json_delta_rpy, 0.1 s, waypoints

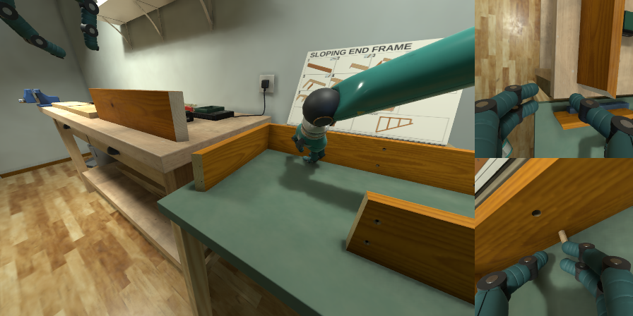R 684 -224 31, 68 -24 -70, -68 -57 -46, 15, tips 0 -16 145, 12 18 147, -12 15 147. L 519 280 300, 36 1 -93, 78 -56 29, 36, tips 0 27 146, 12 -26 146, -12 -26 147. Base. Head 0 25. Camera 196 1 235, 91 0 -42, 0 -100 0

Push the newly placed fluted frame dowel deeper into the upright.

{"right": {"position": {"x": 1.3, "y": -2.5, "z": -0.2}, "rotation": {"roll": -1.1, "pitch": -0.8, "yaw": -0.3}, "grip": 0.00, "thumb": {"thumb_x": 0.0, "thumb_y": -0.3, "thumb_z": 0.1}, "index": {"index_x": 0.0, "index_y": -11.3, "index_z": -1.1}, "middle": {"middle_x": 0.0, "middle_y": -0.1, "middle_z": 0.0}}, "left": {"position": {"x": 2.1, "y": -1.0, "z": -0.8}, "rotation": {"roll": -0.2, "pitch": 0.0, "yaw": -0.7}, "grip": 0.28, "thumb": {"thumb_x": 0.0, "thumb_y": -0.3, "thumb_z": -0.1}, "index": {"index_x": 0.0, "index_y": -0.7, "index_z": 0.0}, "middle": {"middle_x": 0.0, "middle_y": -0.5, "middle_z": -0.3}}, "base": {"forward": 0.1, "left": -0.2, "turn_left": 0.0}, "head": {"pan": -0.1, "tilt": -0.3}}
